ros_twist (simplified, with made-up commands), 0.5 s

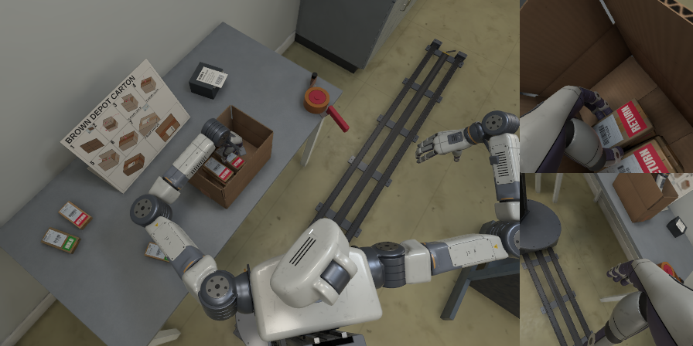R 379 -546 234, -4 -17 -98, 23 96 -17, 96, tips 15 -12 123, 21 106 124, 4 107 125, -12 107 122, -28 104 102. L 582 141 76, -21 23 -95, -65 70 31, 48, tips 15 -15 124, 24 -78 125, 7 -78 125, -10 -43 56, -22 -42 51. Base. Camera 8 160 1227, 39 -10 -92, -17 -98 3

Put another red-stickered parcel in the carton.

right_twist: {linear: {x: 0.000, y: 0.000, z: 0.000}, angular: {x: 0.00, y: 0.00, z: 0.00}}
right_gripper: {position: 0.096}
right_thumb: {thumb_x: 0.000, thumb_y: 0.000, thumb_z: 0.000}
right_index: {index_x: 0.000, index_y: 0.000, index_z: 0.000}
right_middle: {middle_x: 0.000, middle_y: 0.000, middle_z: 0.000}
right_ring: {ring_x: 0.000, ring_y: 0.000, ring_z: 0.000}
right_little: {little_x: 0.000, little_y: 0.000, little_z: 0.000}
left_twist: {linear: {x: 0.000, y: 0.000, z: 0.000}, angular: {x: 0.00, y: 0.00, z: 0.00}}
left_gripper: {position: 0.063}
left_thumb: {thumb_x: 0.001, thumb_y: 0.049, thumb_z: 0.004}
left_index: {index_x: 0.003, index_y: -0.036, index_z: 0.002}
left_middle: {middle_x: 0.000, middle_y: -0.035, middle_z: 0.002}
left_ring: {ring_x: 0.000, ring_y: 0.001, ring_z: 0.004}
left_little: {little_x: 0.000, little_y: 0.000, little_z: 0.000}
cmd_vel: {linear: {x: 0.000, y: 0.000}, angular: {z: 0.000}}
